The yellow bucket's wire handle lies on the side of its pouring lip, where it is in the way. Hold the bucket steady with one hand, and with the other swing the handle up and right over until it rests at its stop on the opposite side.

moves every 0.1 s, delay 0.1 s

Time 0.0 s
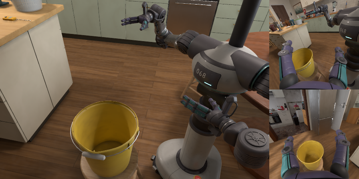C538 R498570442435507424424498565083t500450596i508549597m492549597e544611503 L545588347462507592589530534083t500550596i508451597m492451597e616577314

hold
Le501504499
Le502510498
Le502515497
Le502517497
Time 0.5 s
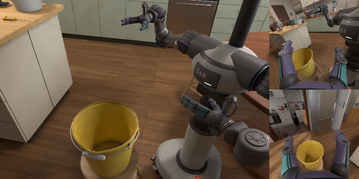C538 R498570441435507424424498565083t500450596i508549597m492549597e544611503 L545588348462507592589530534083t500550596i508451597m492451597e616580314

Le501517497
Le500515498
Le501513499
Le501513499
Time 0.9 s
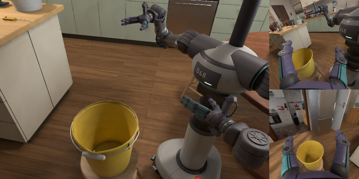C538 R498570441435507424424498565083t500450596i508549597m492549597e544611503 L545588347462507592589530534083t500550596i508451597m492451597e617587313

Rt500501500i500499500m500499500e500501500 Lt500499500i500501500m500501500e499515499
R497501494501500500500t500504500i500496500m500496500 L498502504503498496500t500495500i500505500m500505500
R491505486502501500500t500506502i500496501m500496501 L496506509507495492500t500492500i500508500m500508500
R485508477503501501500t500500499i500500499m500500499 L493509514511491487500t500490500i500510500m500510500
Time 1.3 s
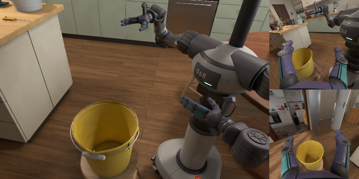C538 R497571439435508425424497565081t500453597i508546597m492546597e542609503 L544589349459505591589524538079t500546596i508455597m492455597e617591313

R483510469504501501500t500502500i500498500m500498500 L490511519514488483500t500489500i500511500m500511500
R482511465505502501500t500508502i500493502m500493502 L489512522516487481500t500491500i500511500m500511500
R484512463506502501500t500500499i500499500m500499500 L489513523516487481500t500493500i500511500m500511500
R486512462506502501500t500502500i500498500m500498500 L489513523516487481500t500495500i500511500m500511500
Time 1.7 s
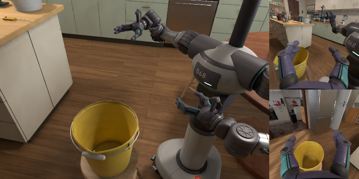C538 R489576424433513427426491566073t500458598i508542598m492542598e533599502 L539594358444498583583490556056t500535596i508468597m492468597e618593313

R488512462507502501500t500508501i500494501m500494501 L488512524516487481500t500495500i500506500m500506500
R490512462507502501500t500499499i500502499m500502499 L488511525516487481500t500494500i500505500m500505500
R491512461508502502500t500497499i500502499m500502499 L489511525516487481500t500493500i500504500m500504500
R493512461509503502500 L489512525516487480500t500501500
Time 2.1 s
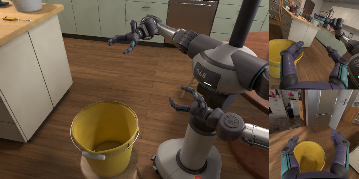C538 R485581408431519430428483567072t500458597i508542598m492542598e520584492 L534599368429497570563455563043t500529596i508475597m492475597e614596313

R496513460509503502500 L488512525515487480500t500492499i500510498m500510498
R498513460509503502500 L488512525515486481500t500499500i500501500m500501500e473525507
R499514460510503501500i500501500m500501500 L489511524516486481500t500497500i500501500m500501500e471525510
R501514461511503501500 L489510523516486481500t500499500i500496501m500496501e468526513
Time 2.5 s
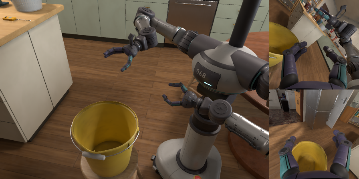C538 R483587391427527437431472567078t500455596i508544597m492544597e510572473 L529604379417505555534426558035t500525596i508479597m492479597e603607315

R502514461513503502500 L489512523516487480500
R503515461514504503500 L488512522516487481500i500498500m500498500
R504517462514504503500e496493445 L488512521515486481500
R505519463516504502500 L488513520515486480500
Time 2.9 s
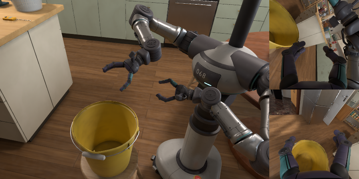C538 R485594375423535447436456564079t500455596i508545597m492545597e507567451 L524609388411518541501409542036t500524596i508477597m492477597e588617324

R505520463518505502500 L488513520516487480500
R505521465519506503500 L489513518516487481500
R503523468520506504500 L489514516515487481500
R500524474520505504500 L489515515515487481500
